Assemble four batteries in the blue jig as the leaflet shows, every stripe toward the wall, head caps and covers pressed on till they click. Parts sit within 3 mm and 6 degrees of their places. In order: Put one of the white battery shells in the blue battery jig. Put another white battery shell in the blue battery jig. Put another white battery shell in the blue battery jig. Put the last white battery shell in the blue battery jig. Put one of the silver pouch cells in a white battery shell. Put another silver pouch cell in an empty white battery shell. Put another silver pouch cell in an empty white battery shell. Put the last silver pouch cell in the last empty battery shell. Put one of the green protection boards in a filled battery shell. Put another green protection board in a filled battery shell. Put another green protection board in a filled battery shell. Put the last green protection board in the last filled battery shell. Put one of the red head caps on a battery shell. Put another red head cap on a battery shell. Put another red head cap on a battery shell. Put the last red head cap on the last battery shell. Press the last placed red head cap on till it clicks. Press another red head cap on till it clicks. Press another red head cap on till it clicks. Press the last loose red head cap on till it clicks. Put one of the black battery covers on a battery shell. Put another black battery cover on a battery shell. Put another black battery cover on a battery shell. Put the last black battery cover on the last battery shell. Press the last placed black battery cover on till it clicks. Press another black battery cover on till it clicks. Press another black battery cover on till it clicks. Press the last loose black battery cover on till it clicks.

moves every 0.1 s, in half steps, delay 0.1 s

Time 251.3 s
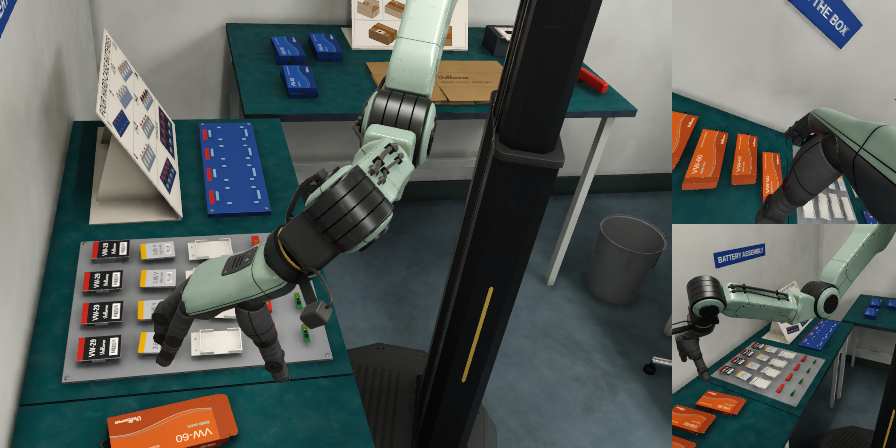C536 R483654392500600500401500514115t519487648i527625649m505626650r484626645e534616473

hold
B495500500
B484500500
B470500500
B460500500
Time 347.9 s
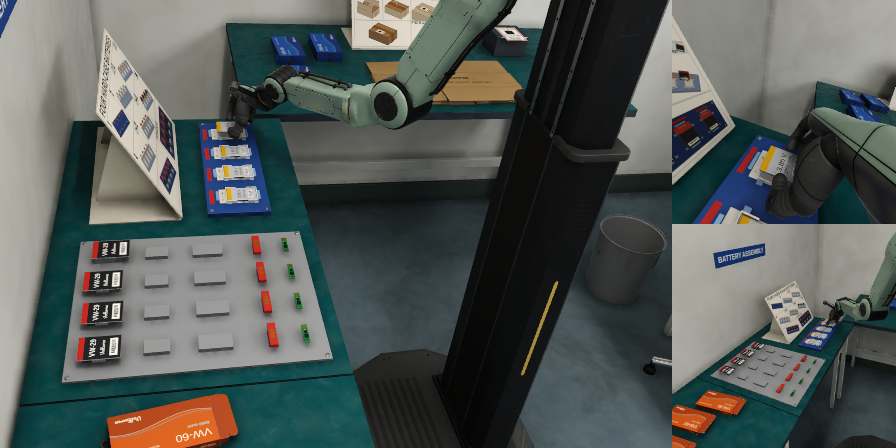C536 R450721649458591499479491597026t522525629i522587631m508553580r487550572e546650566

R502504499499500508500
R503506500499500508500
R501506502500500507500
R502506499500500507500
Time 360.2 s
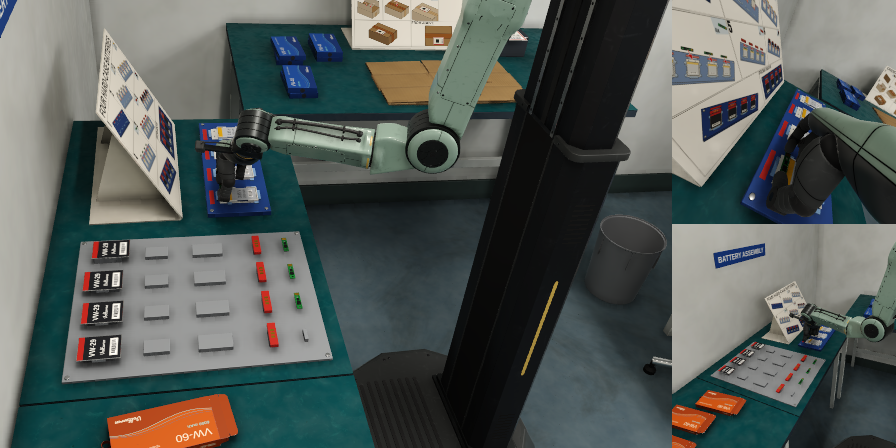C536 R455721577483599498480498598021t522528629i523583631m508553582r487549574e560657540

R500500500
hold
hold
R500506500502500499500
R500512500502502496500
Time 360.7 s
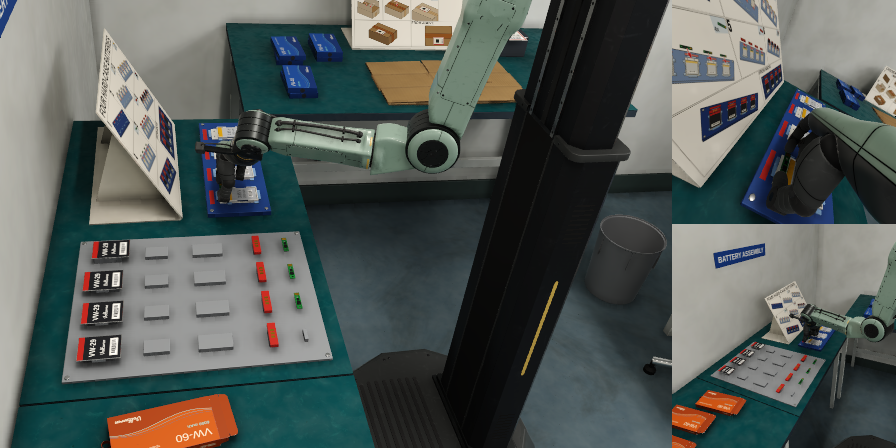C536 R455721577483599499480498598021t522528629i523583631m508553582r487549574e560657540

R500512500502504496500
R500512500
R498510501500502497500
R500506500
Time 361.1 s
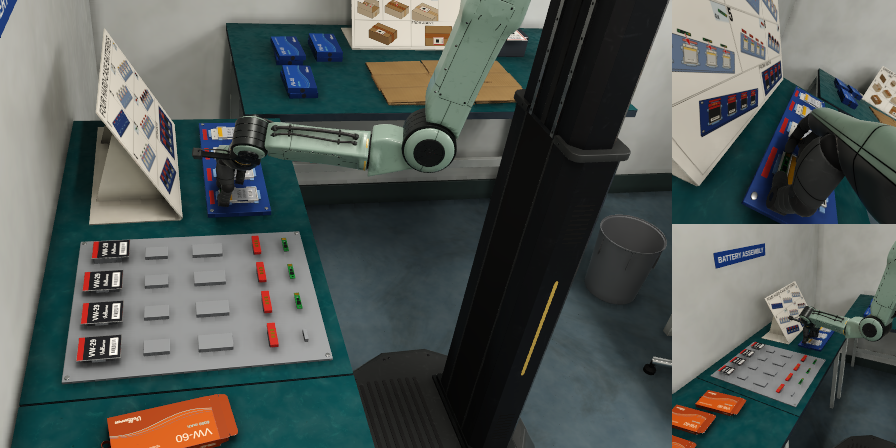C536 R455724577486599500482497598021t522528629i523583631m508553582r487549574e558657540

R500502497
R502504499
hold
R500502503
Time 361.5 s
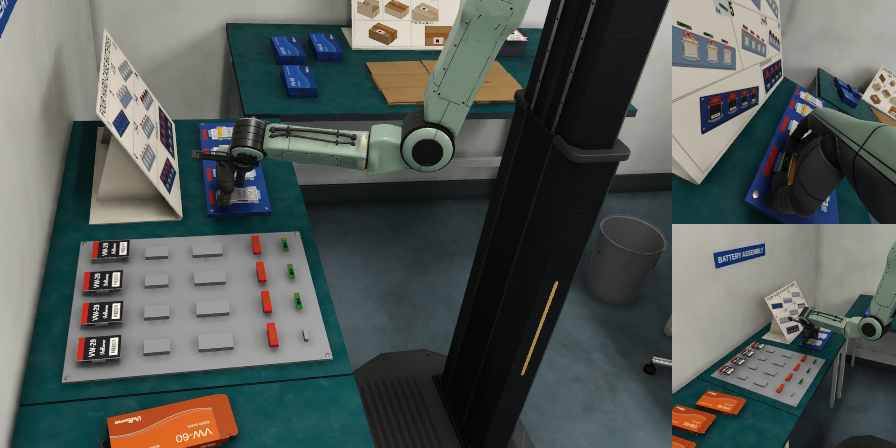C536 R455725577486599501482497598021t522528629i523583631m508553582r487549574e558656540

R498504501
hold
hold
Rt501502499
Rt500501500i500499500
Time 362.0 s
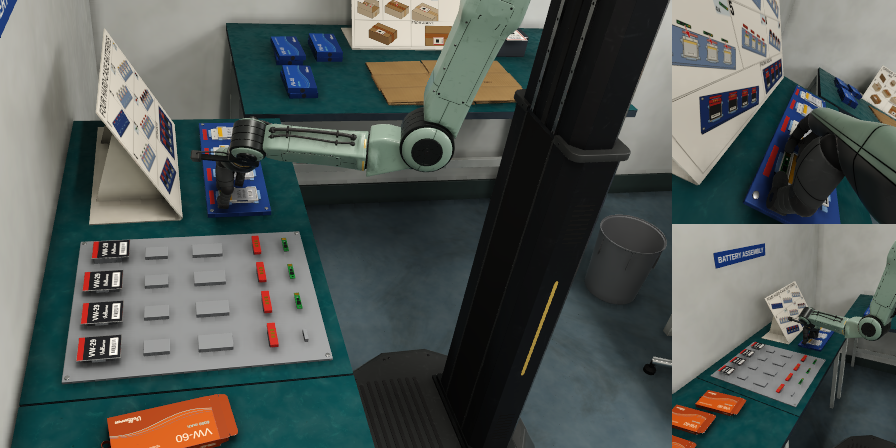C536 R455725577486599501482497598021t522528629i523583630m508553582r487549574e557656540

Rt500499500i500501500
R500502500
Rt500498500i500502500
hold
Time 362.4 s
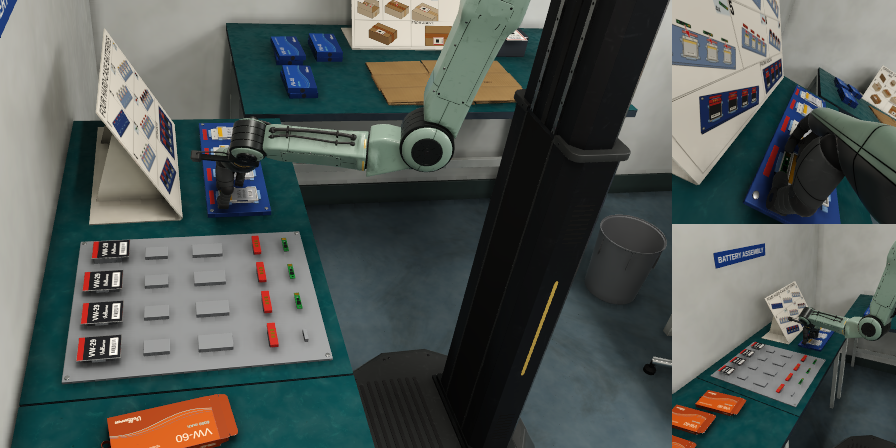C536 R455725577486599501482497598022t522528629i523584631m508553582r487549574e557656540

Rt500496501i500503500
Rt499493502i499505500m500500502r500500502
Rt499493502m500500505r500499504
Rm500500506r500499505
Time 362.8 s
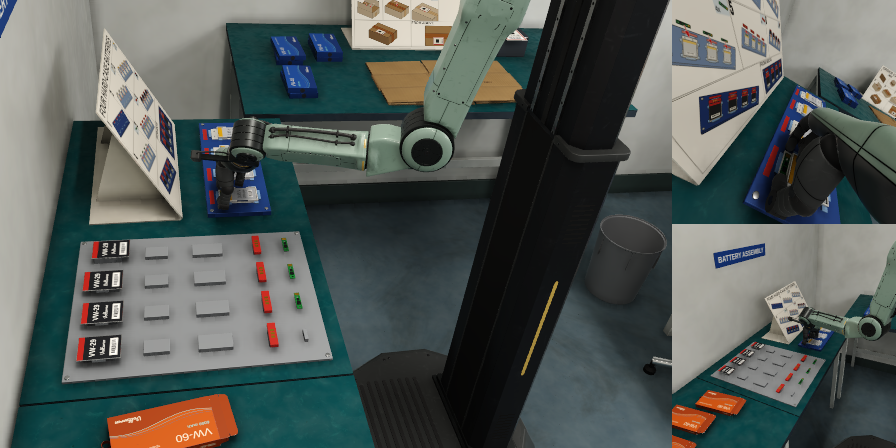C536 R455725577486599500482497598028t522524629i523588631m508553583r487549575e557656540

R500502500t499496501
R502492499m500500503r500500502
R502478496
R505470489t500501499r500500501
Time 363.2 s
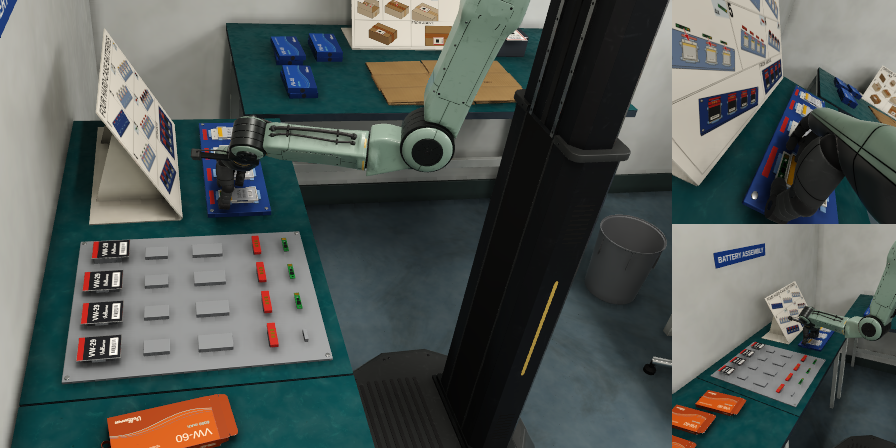C536 R455723577486599500482497598033t521519630i522590631m508552589r487548579e558656540

R512470479t501503499
R524474458498498501500t501503499
R534480438
R547490422
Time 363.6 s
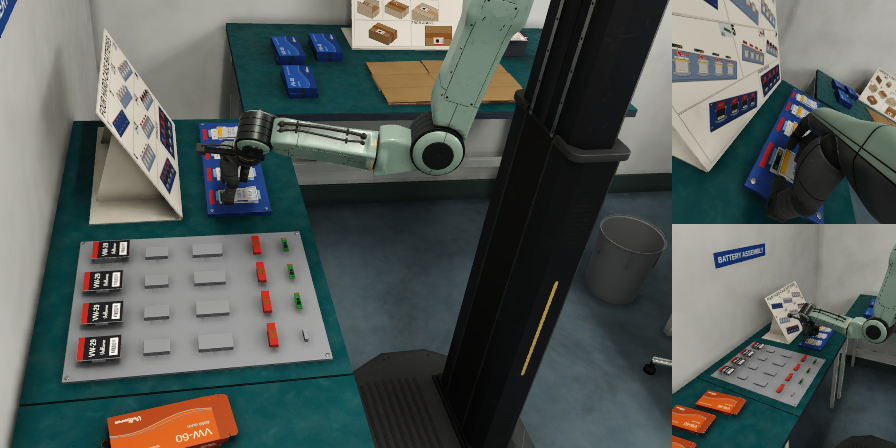C536 R459717570486599500481497598030t522522629i522590631m508552589r487548580e562657539

R551496411500500503500
R554500407498498504500
R554502407
R554502407496498501500
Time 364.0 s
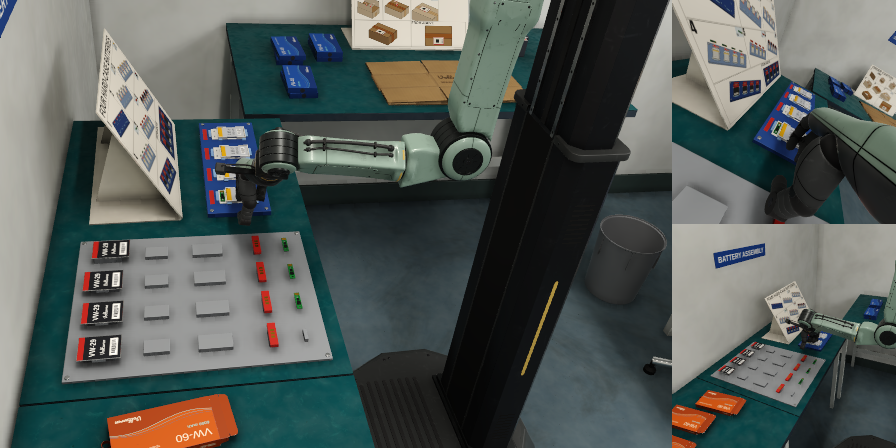C536 R472716548483599500481497598030t522523629i522590631m508552589r487548580e576658538

R552502405496498501500
R552502405497498502500
R552502405
R555502406496498501500
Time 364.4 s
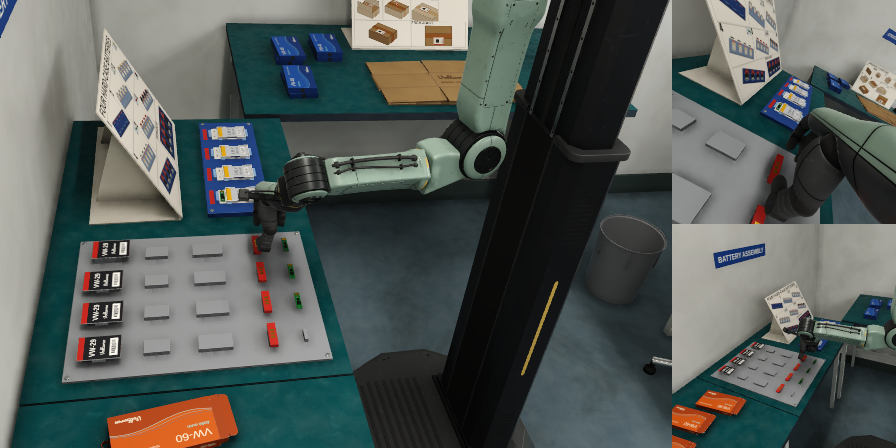C536 R482716531481598499480497598030t522523629i522590631m508552589r487548580e580658540

R554502407
R554504407496498501500
R551504406
R548506413
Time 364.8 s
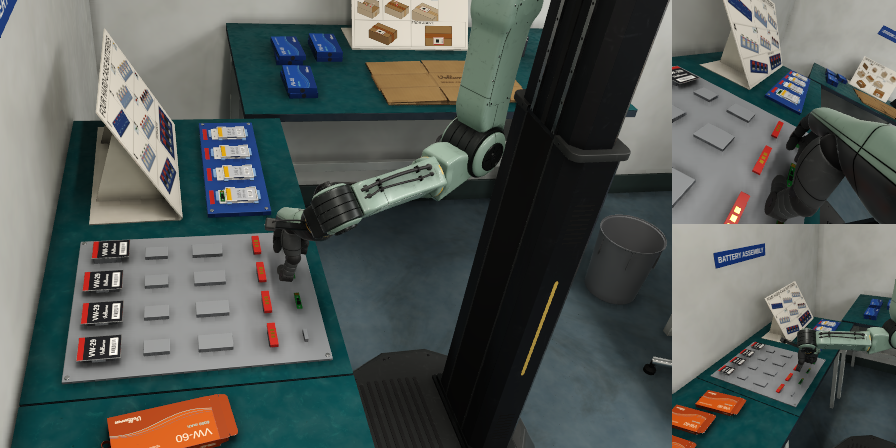C536 R494716510479598498479497598030t522523629i522590631m508552589r487548580e580658541

R542510425496498498500
R530514446
R518514467
R507510485
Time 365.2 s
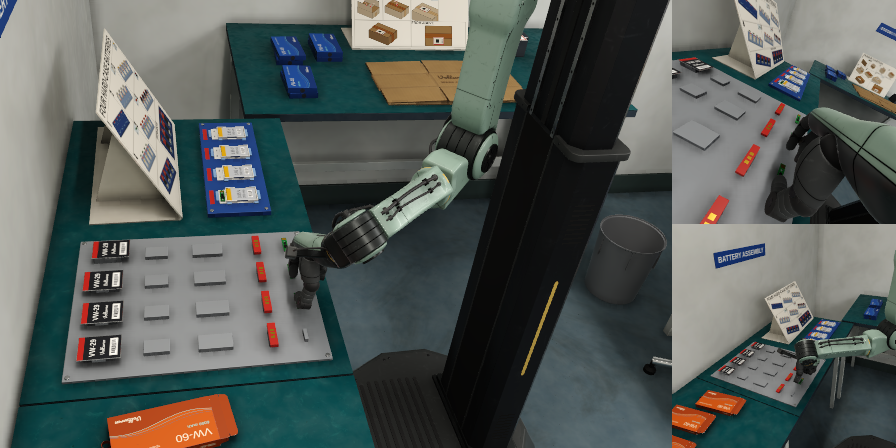C536 R503719496479598497478498598030t522523629i522590631m508552589r487548580e576658538

hold
R500500500
hold
hold
hold
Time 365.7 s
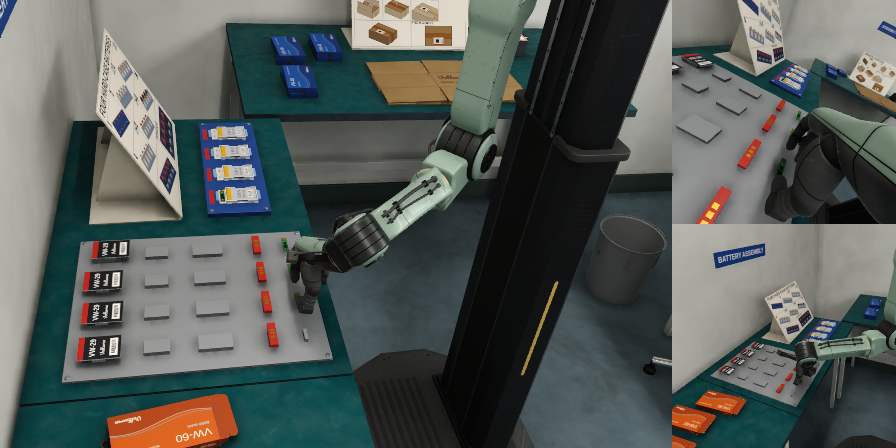C536 R503719495479598496478499598030t522523629i522590631m508552589r487548580e576658538

R502510499499502506500
R502522499497502510500
R503526500497502507500
R501524502
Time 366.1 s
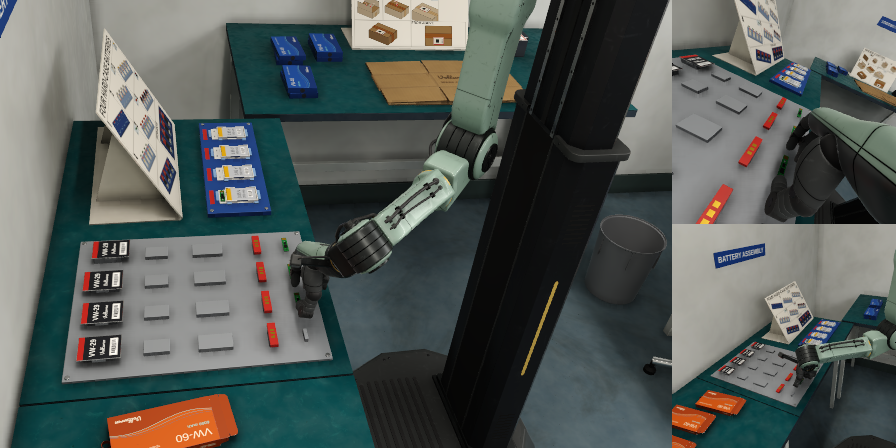C536 R503723495475597495479500598030t522523629i522590631m508552589r487548580e576658538

R500514500498500501500
hold
hold
Rt500501500i500499500
Rt500505500i500495500
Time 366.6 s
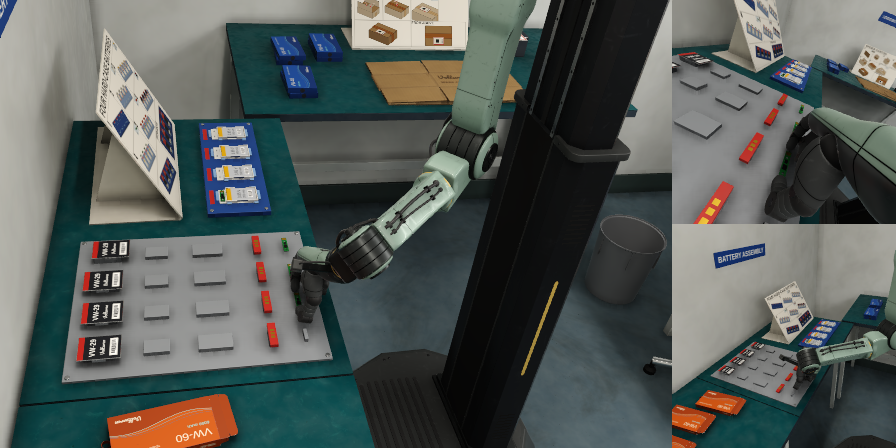C536 R503725495474596494480500598030t522523629i522590631m508552589r487548580e576658539

Rt500508500i501492500
Rt500510500i500495500
Rt500503500i500495500
R500502500t500499499i500498499m500500499r500500499
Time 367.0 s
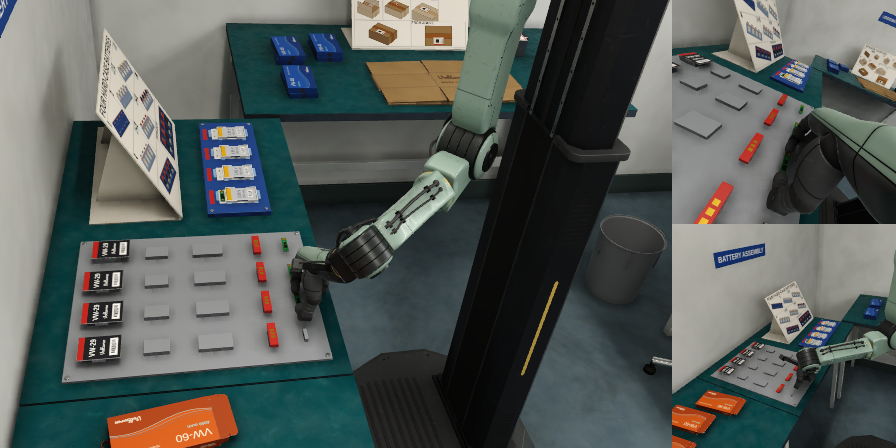C536 R503725495474596494480500598021t522529630i522585631m508552589r487548580e576658539

Rm500500497r500500497
Rm500500496r500500496
Rt500501499m500500496
Rm500500496r500501497
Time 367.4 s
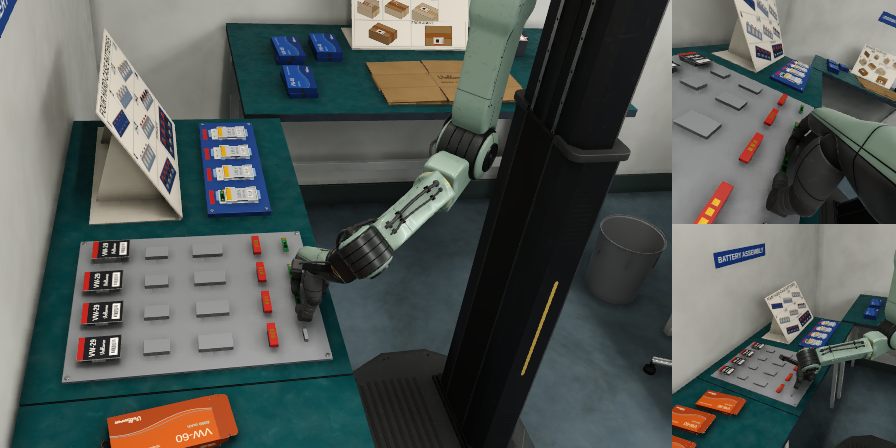C536 R503725495474596494480500598022t522527629i523583630m508552586r487548576e576658539

hold
R500498500r500501498
R500488500
R500476503t500502500i500497500
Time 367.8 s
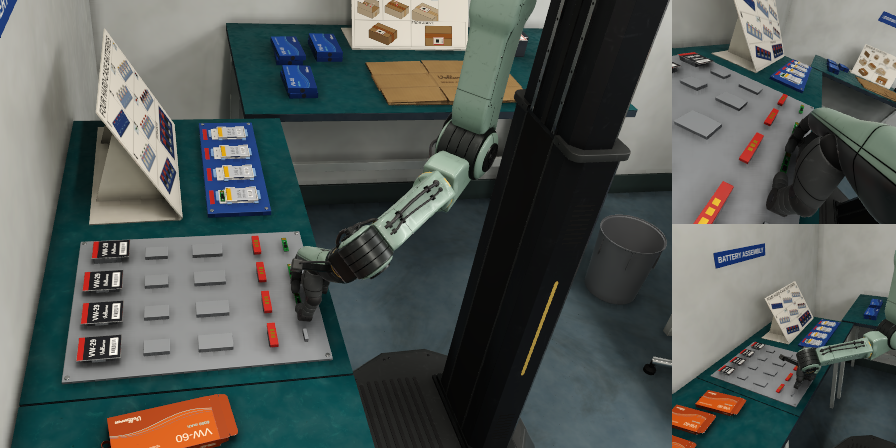C536 R503724495474596494480500598022t522527628i523583630m508553583r487550574e577658539

R494468512
R488470524
R477476546502500499500i501497499
R465482567
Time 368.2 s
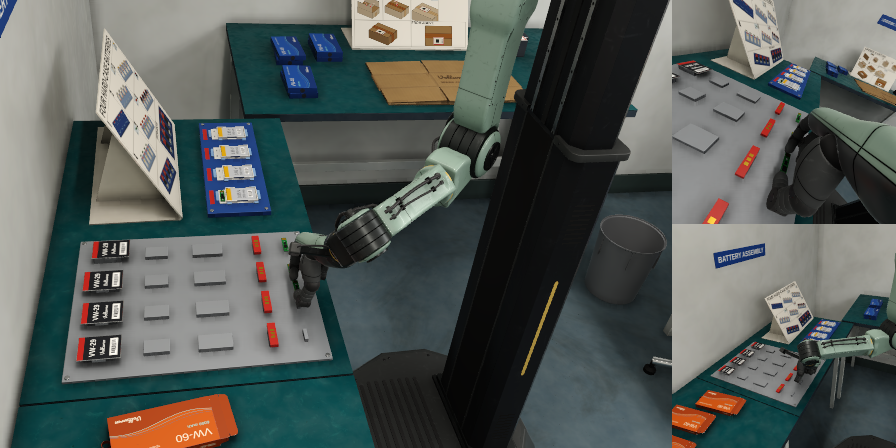C536 R500718501475597495479500598021t522528629i523583631m508552583r487550573e579658541

R459490584502500499500
R454494593
R452496597503500500500
R452498597503500500500
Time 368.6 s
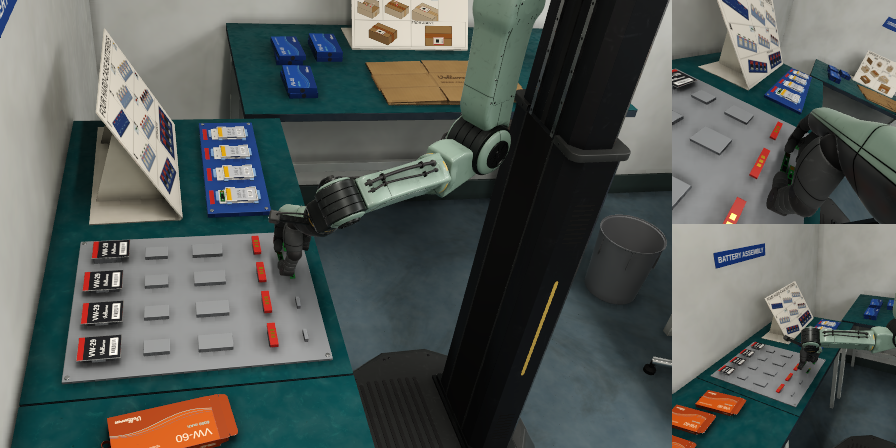C536 R490716520477597495479500598021t522528629i523583631m508552583r487550573e584658544

R452500597503500500500
R453500598504502499500
R453500598504502499500
R452498597504500499500
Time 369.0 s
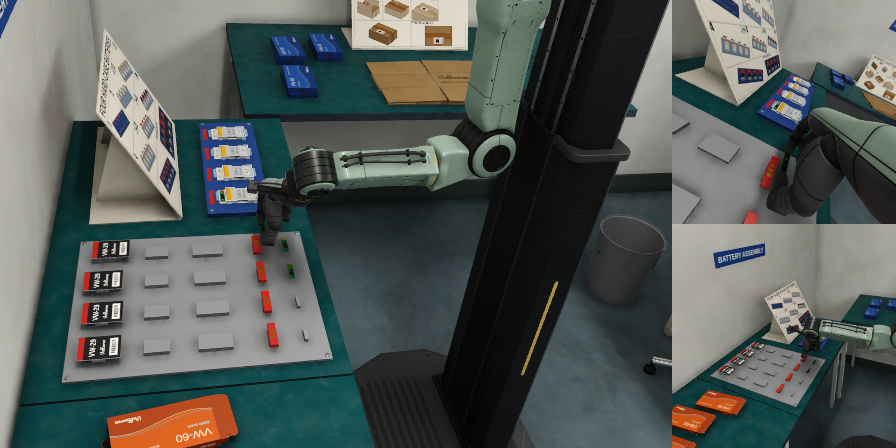C536 R481716539479598495479500598021t522528629i523583631m508552583r487550573e585658542

R450498595504500499500
R450500595504500499500
R450500598
R450498598504500499500
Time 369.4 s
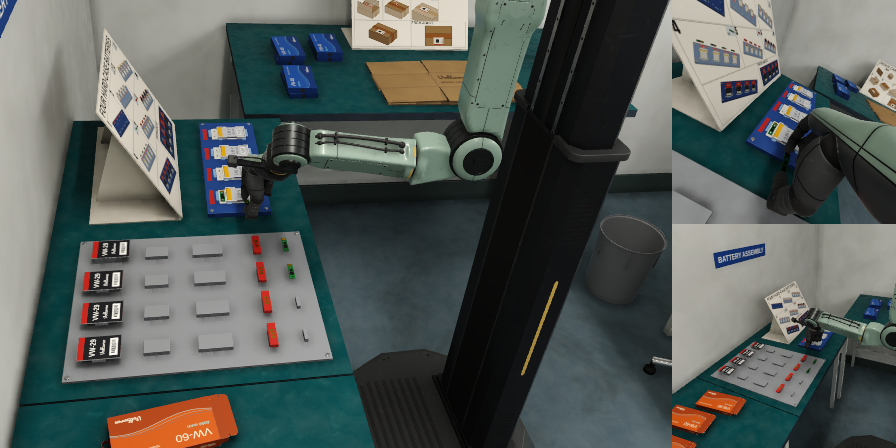C536 R470716560481598496479499598021t522528629i523583631m508552583r487550573e579658539

R450498598
R452498597504502499500
R452502597
R452504594503500498500
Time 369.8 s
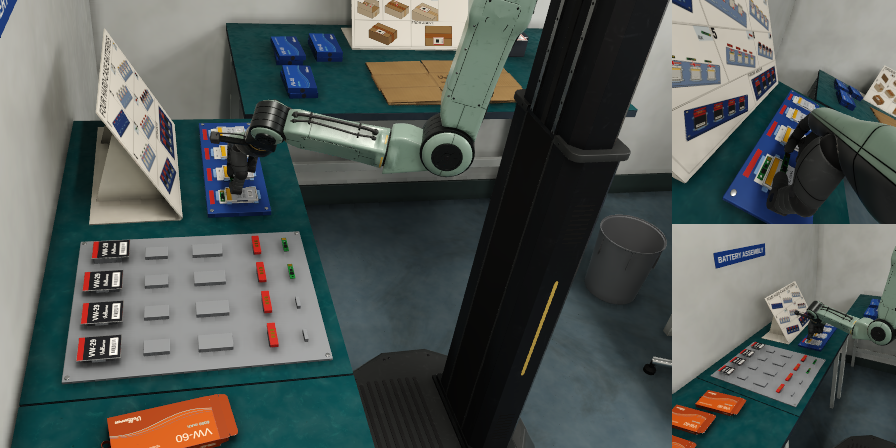C536 R460716581482598498479498598021t522528629i523583631m508552583r487550573e567658540

R458508582
R465514567
R476520545
R486520522
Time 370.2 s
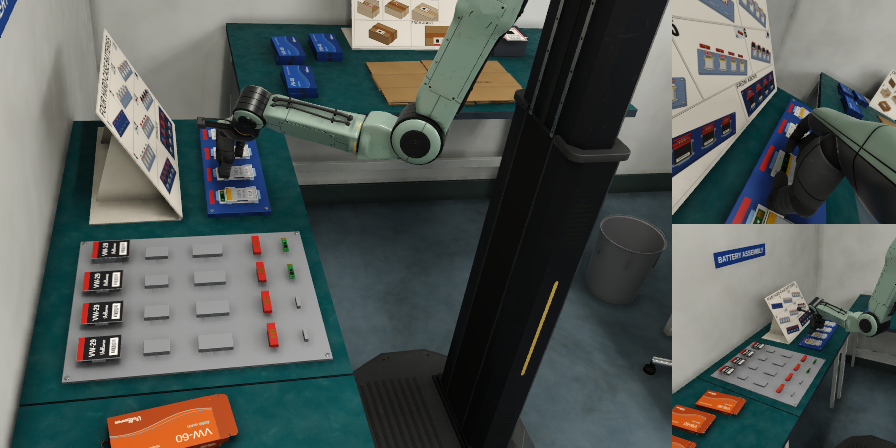C536 R451719598483599498479498598021t522528629i523583631m508552583r487550573e555656545

R494512509
hold
hold
hold
R500506500502502499500
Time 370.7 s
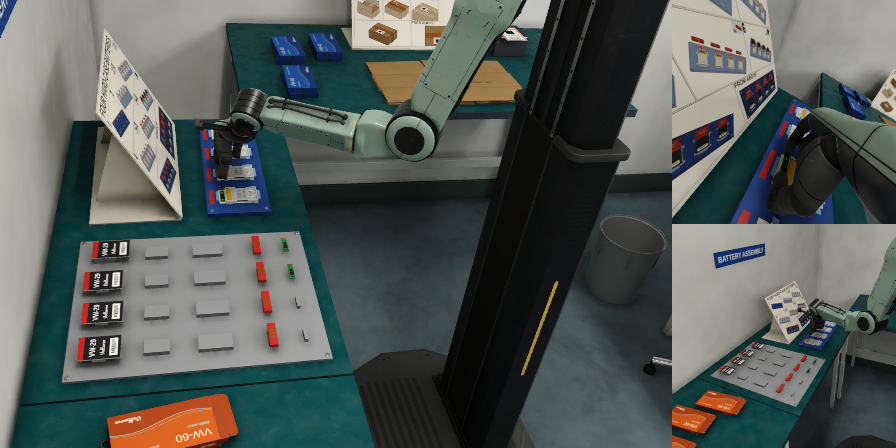C536 R450721600483599499479498598021t522528629i523583631m508552583r487550573e552655546

R500510500500506497500
R499512498500506497500
R499510498502506496500
R500508500
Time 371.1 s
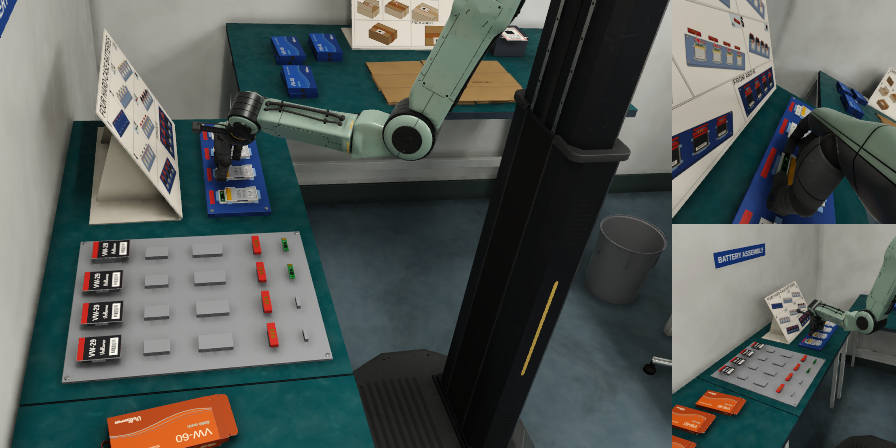C536 R450723600485599500482497598021t522528629i523583631m508552583r487550573e550654546

R498506501
R500506500t501502499i500497499
R502502499
R500502500
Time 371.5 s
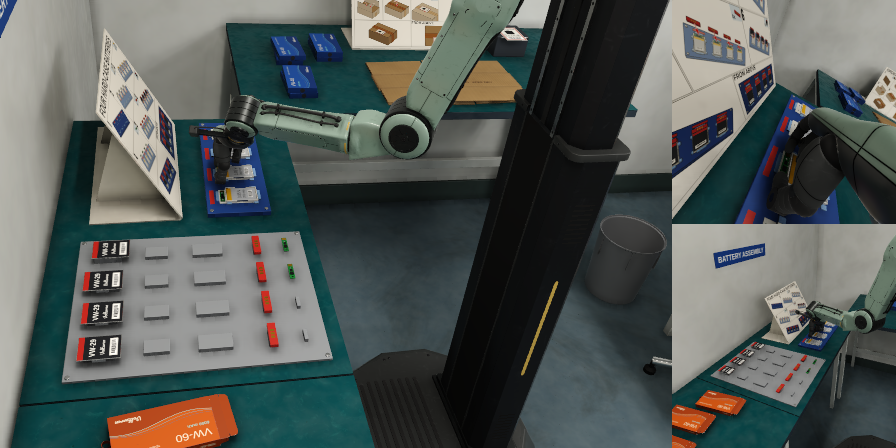C536 R450724600486599501483497599021t522528629i523583631m508552583r487550573e549654547

R498502501
R498504501
R500504500
hold
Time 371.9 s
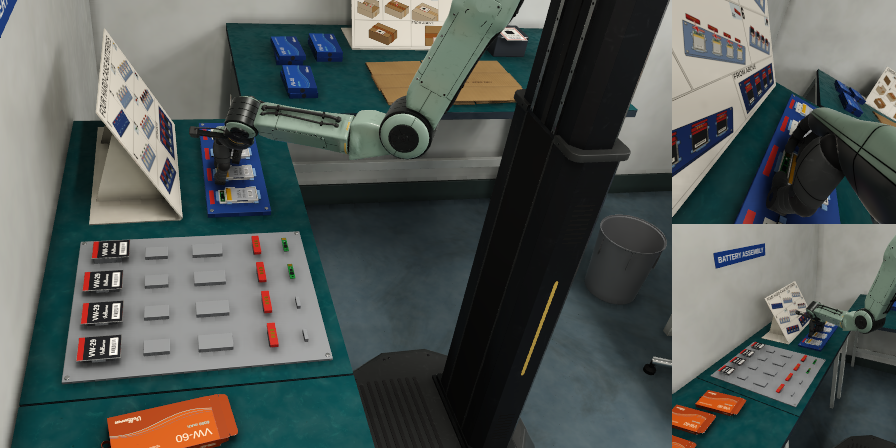C536 R450725600486599501483497599021t522528629i523583631m508552583r487550573e549654547

hold
Rt500501500i500498500
Rt499500500i500499500
Rt500499500i500501500
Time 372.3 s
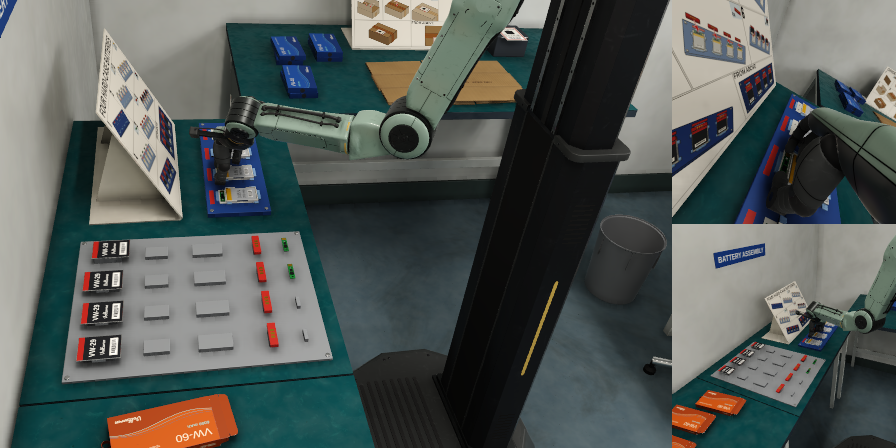C536 R450725600485599501483497599021t523528629i523583631m508552583r487550573e549654547

hold
Rt500498500i500502500
Rt500497501i500502500
Rt499493501i499505499
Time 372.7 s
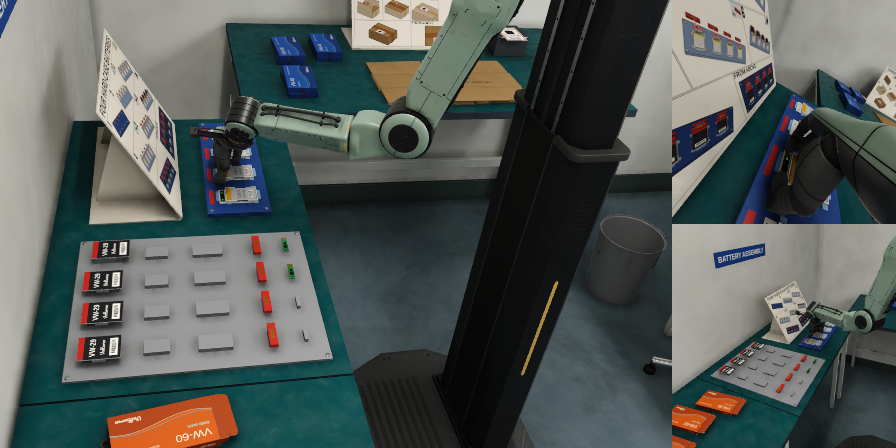C536 R450725600486599501483497599022t522527629i523584631m508552583r487550573e549654547

Rt499493502i499505500m500500503r500499503
Rt499494502i499504500m500500505r500499505
Rt499496502m500500505
R502496499m500500504r500500503
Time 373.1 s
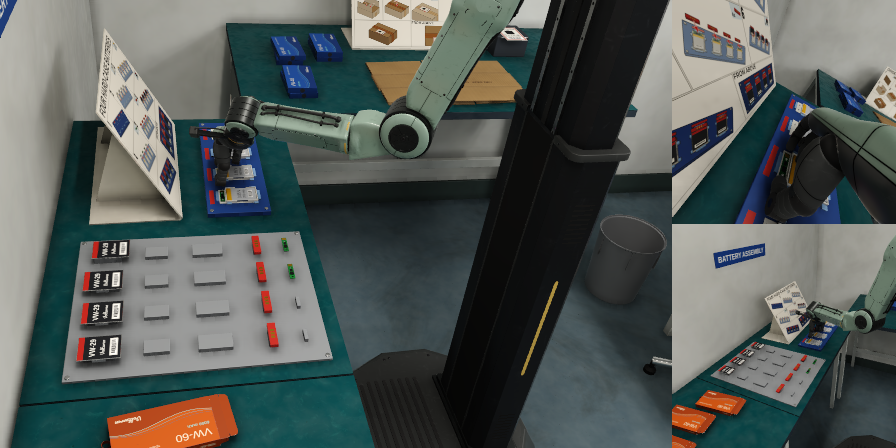C536 R450725600485599501483497599030t522522629i522590631m508552586r487549576e549654547

R502484499
R503472493t500501499r500500501
R508468484t501503498
R519472464
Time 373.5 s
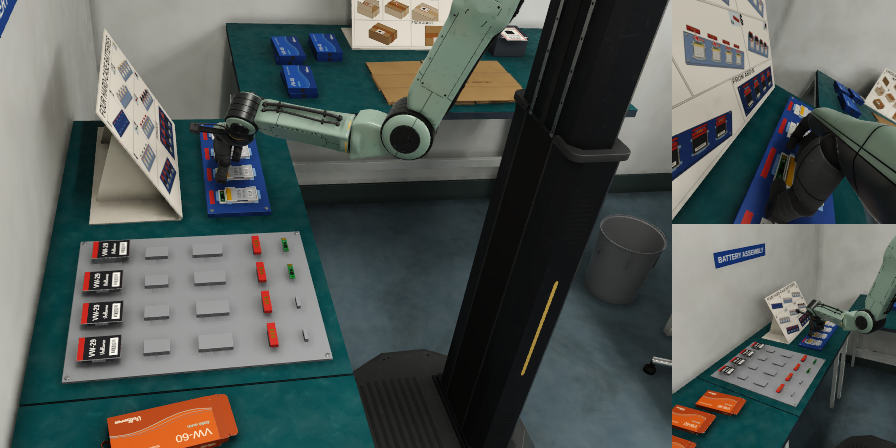C536 R451721599486599501483497599032t521520630i522590631m508552589r487549579e551655546

R531478443
R542486425499498498500
R550494412
R552498405497498500500
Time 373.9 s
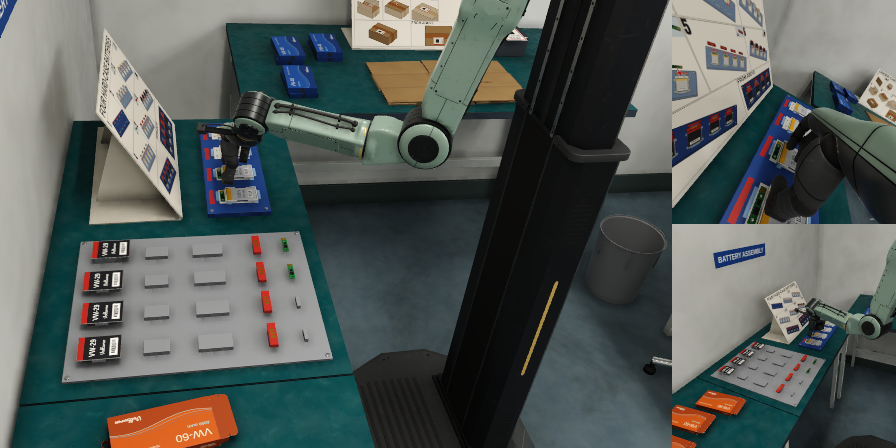C536 R458716586486599501483497598030t522522629i522590631m508552589r487549579e563657541

R552500405
R552502405
R554502404499498498500
R552502405496498498500
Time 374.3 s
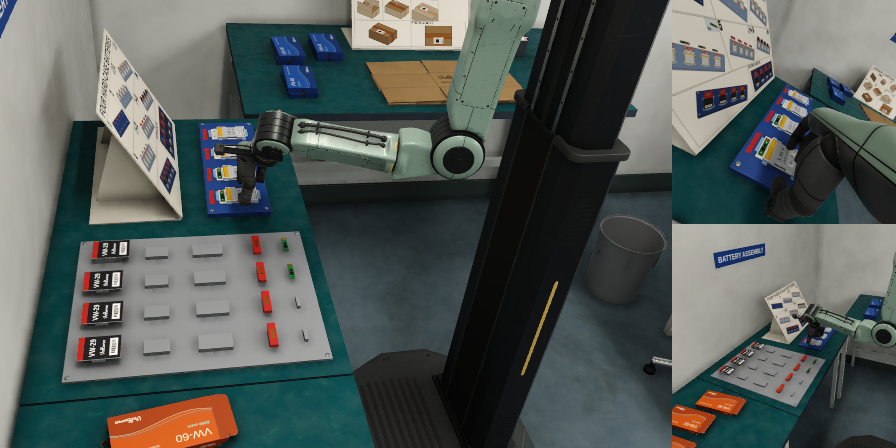C536 R469716567485599500482497598030t522522629i522590631m508552589r487549579e573658538

R552502405496498498500
R554502404
R554502404496496498500
R552502405
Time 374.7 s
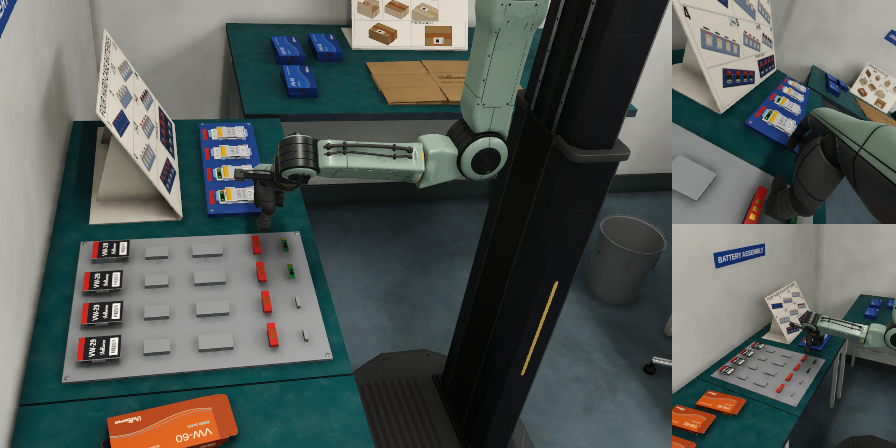C536 R481716547486599500481497598030t522522629i522590631m508552589r487549579e582658540

R552504405
R549506408
R546508417498498497500
R536512434
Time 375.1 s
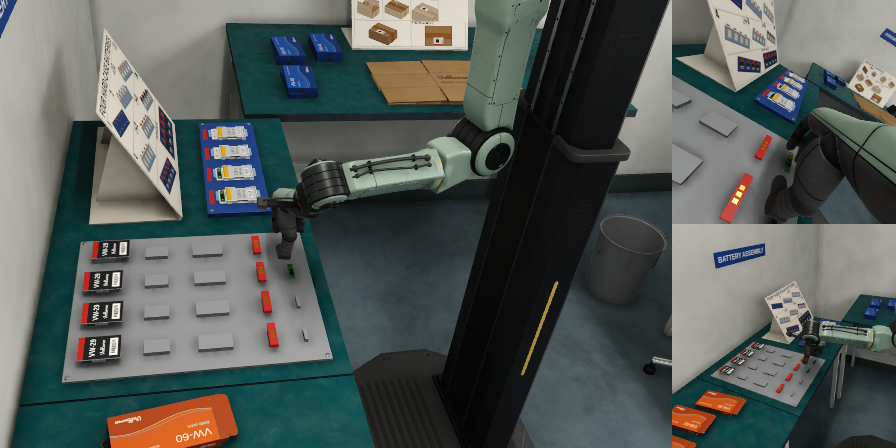C536 R492717526485599499480498598030t522522629i522590631m508552589r487549579e584658543

R523514456
R512512476
R503506490
hold
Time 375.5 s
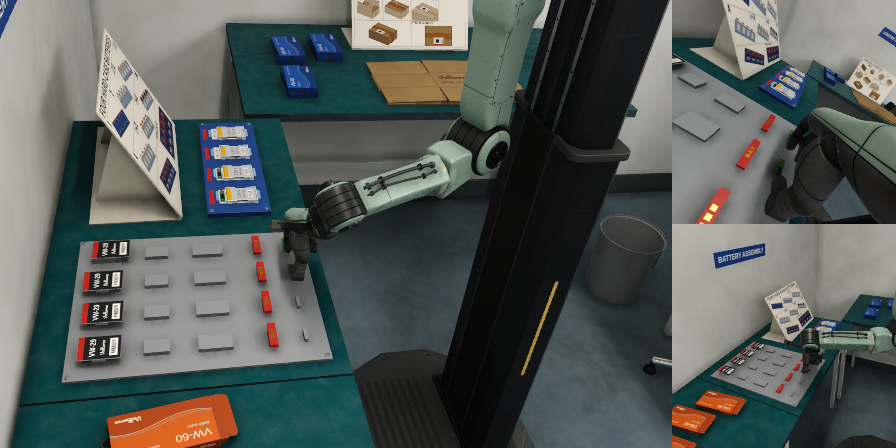C536 R498719516486599499479498598030t522522629i522590631m508552589r487549579e582658543

hold
hold
R500512500497500500500
R500524500
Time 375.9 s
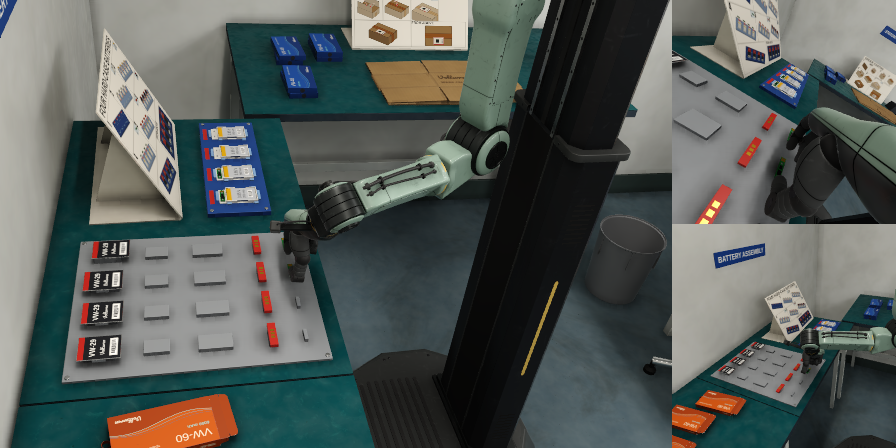C536 R498719516487599498479499598030t522522629i522590631m508552589r487549579e582658543

R501528502
R500522500
R500514500
hold
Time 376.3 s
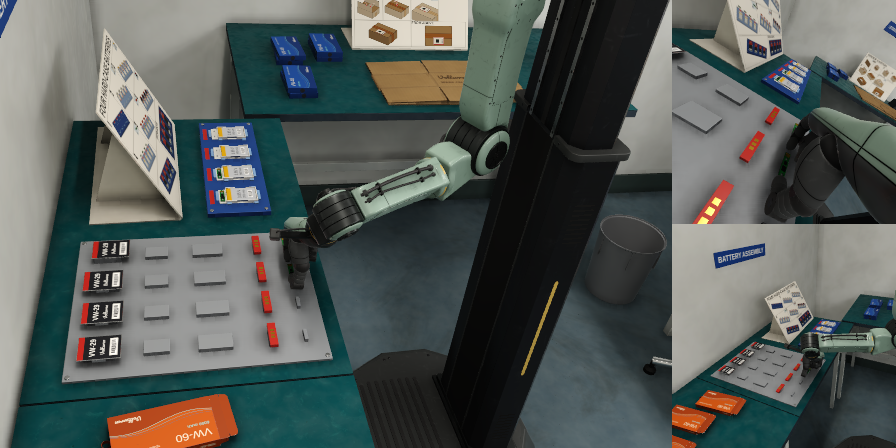C536 R498725516487599497479500598030t522522629i522590631m508552589r487549579e582658543

hold
Rt500502500i500498500
Rt500505500i501495500
Rt500508500i501492500
Rt500509500i501494500
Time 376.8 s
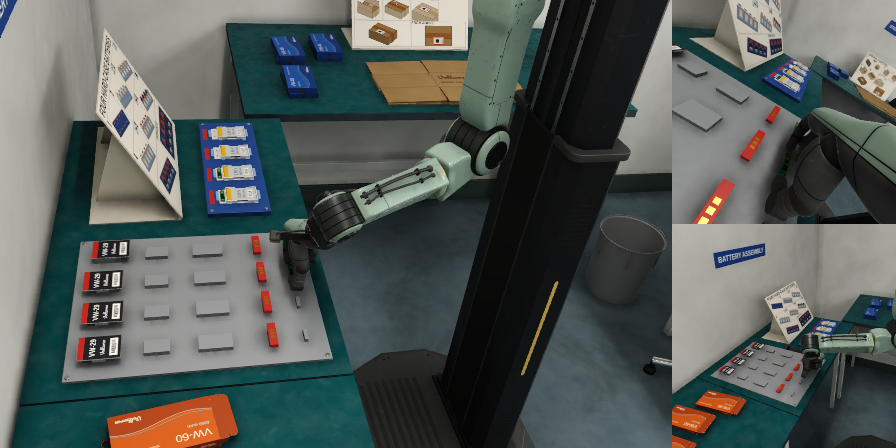C536 R498725516487599497479500598027t522524629i522588631m508552589r487549579e582658543

Rt500501500i500498500
Rt500499499i500498499m500500499r500500499
Rm500500497r500500497
Rt500501499i500497499m500500496r500500496
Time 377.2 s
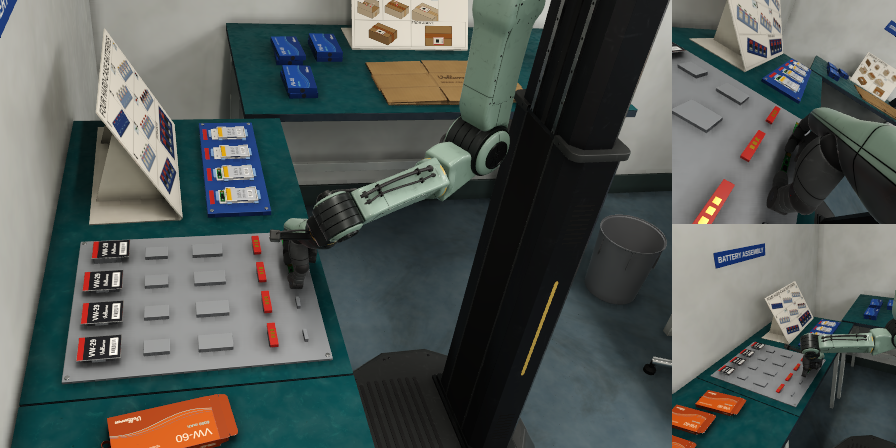C536 R498725516487599497479500598021t522528629i522584631m508552589r487549579e582658543

Rm500500496
Rm500500496r500501497
hold
R500498500
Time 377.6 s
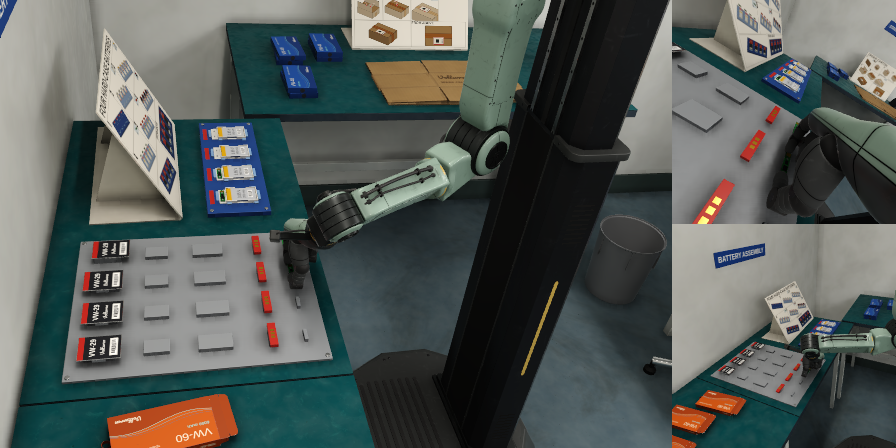C536 R498725516487599497479500598020t522528628i523583630m508552584r487549575e582658543

R500488500r500500499
R498476501
R494468512
R487470527
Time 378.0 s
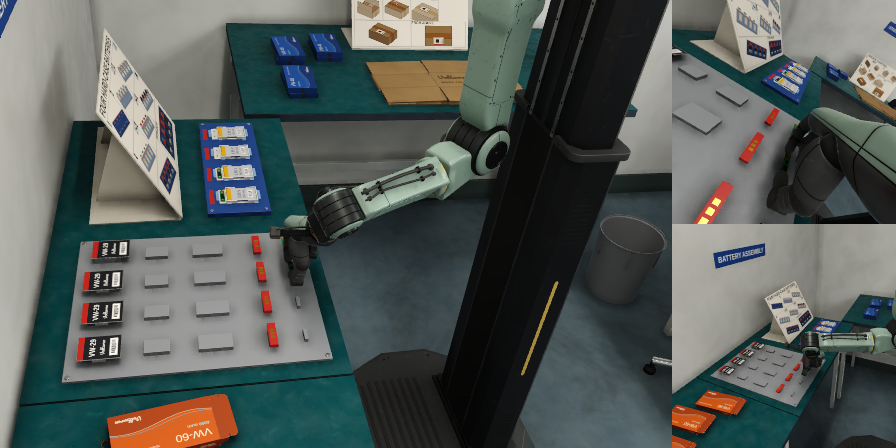C536 R498722516487599497479500598020t522528628i523583630m508552583r487550573e582658543

R476476549
R464482570
R457490588
R455494594
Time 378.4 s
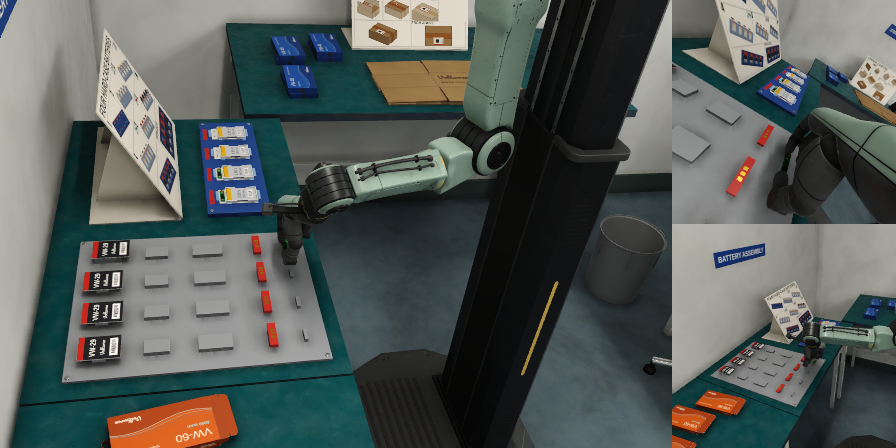C536 R493717526488599496479501598020t522528628i523583630m508552583r487550573e585658543

R453498598502500503500
R451498600
R453500598
R453500598504500505500
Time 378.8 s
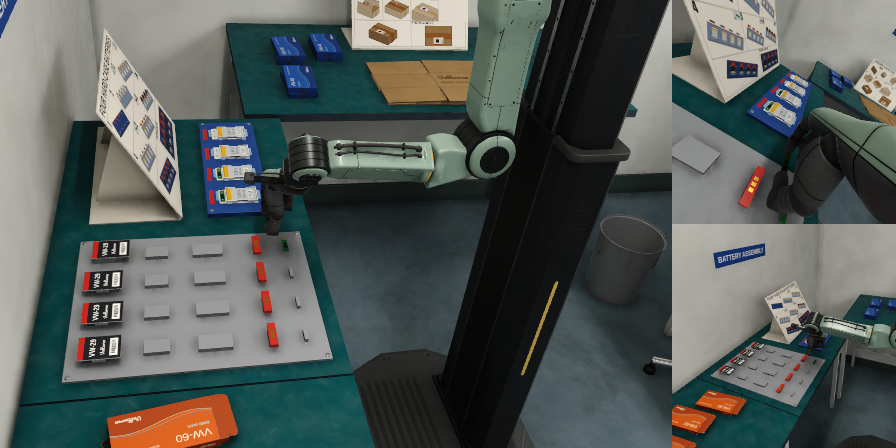C536 R483716547487599496478502598020t522528628i523583630m508552583r487550573e584658540

R451498600
R451498600
R451498600504502502500
R451500600505502504500
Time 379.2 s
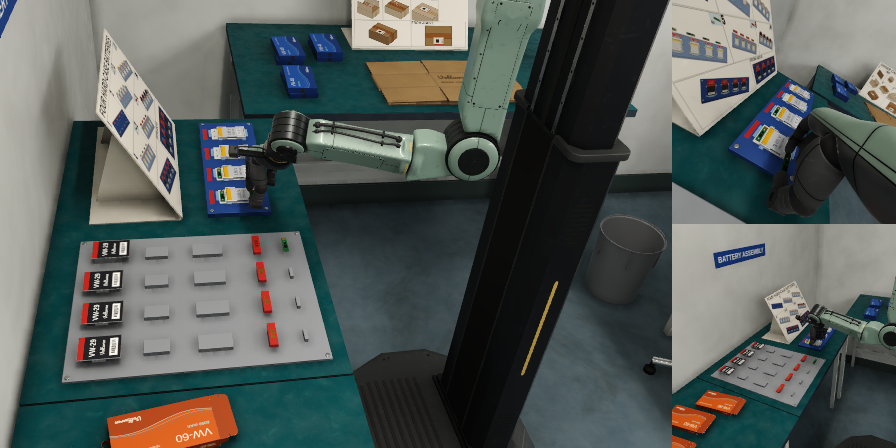C536 R471716572486599496478501598020t522528628i523583630m508552583r487550573e574658539

R451500600
R453498598
R453498598
R450500598502500503500
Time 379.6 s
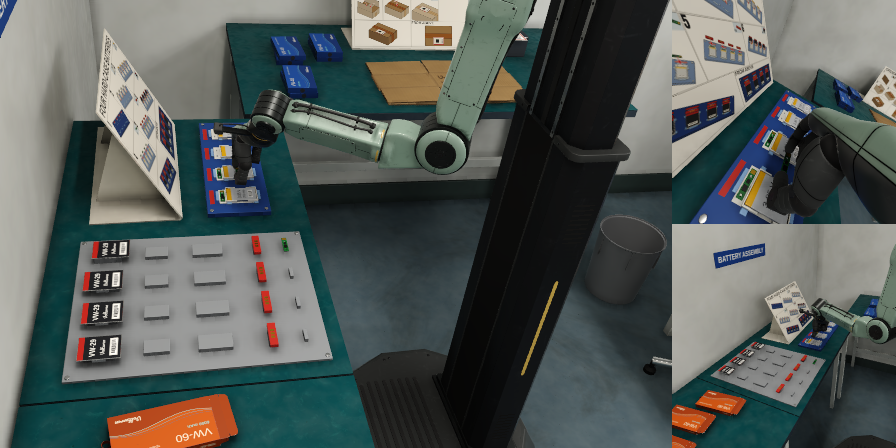C536 R461716591485599497479500598020t522528628i523583630m508552583r487550573e564657542

R451500600
R453502596
R458508585
R464514570
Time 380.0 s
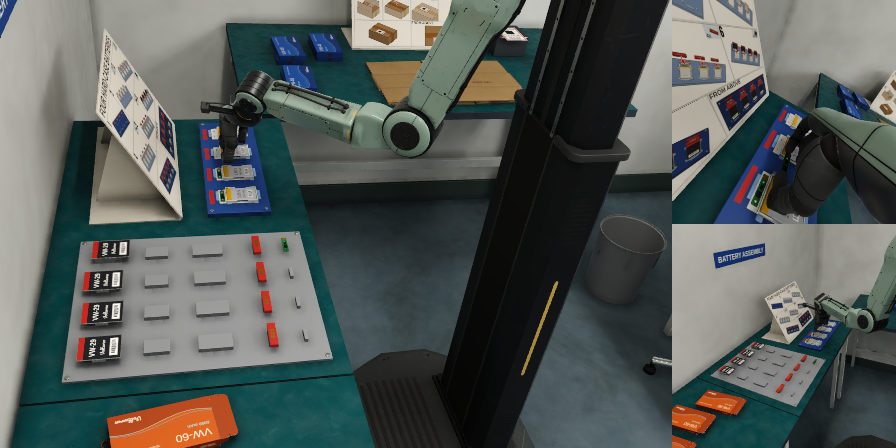C536 R451716612484599497478499598020t522528628i523583630m508552583r487550573e549654550

R476520545
R488520524
R496512508
hold
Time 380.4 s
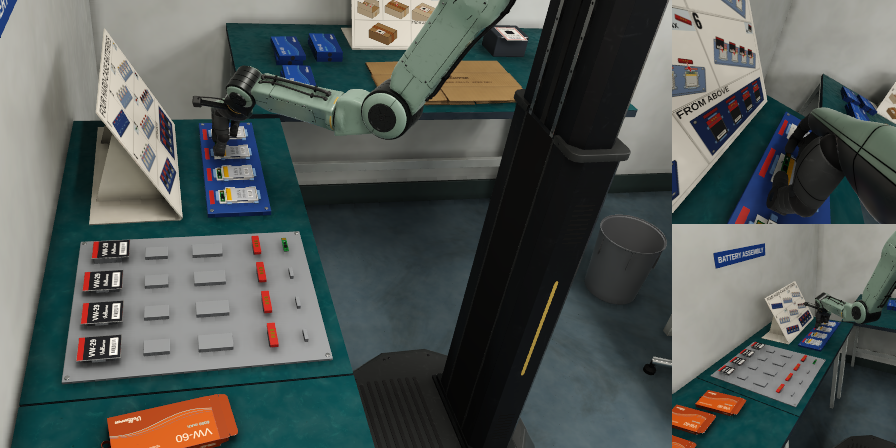C536 R445720623484599497478499598020t522528628i523583630m508552583r487550573e541650557

hold
R500502500501500502500
hold
hold
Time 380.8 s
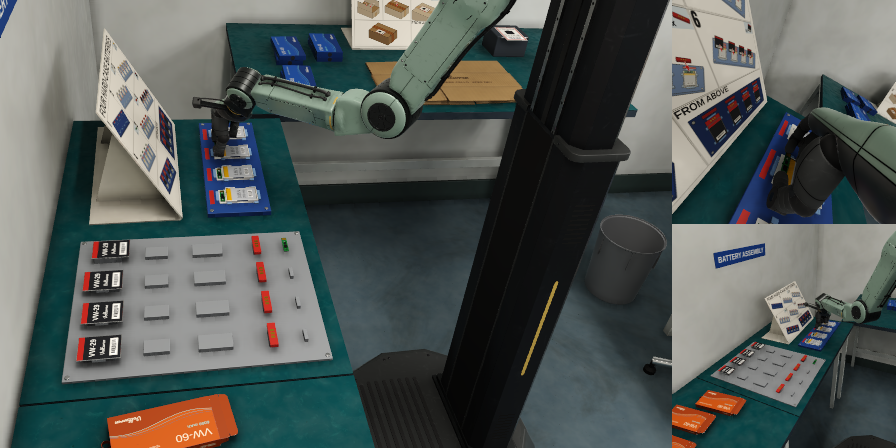C536 R445721623483599498479498598020t522528628i523583630m508552583r487550573e541650557

R499504498501502502500
R499510498
R499512498500502503500
R499512498500502503500
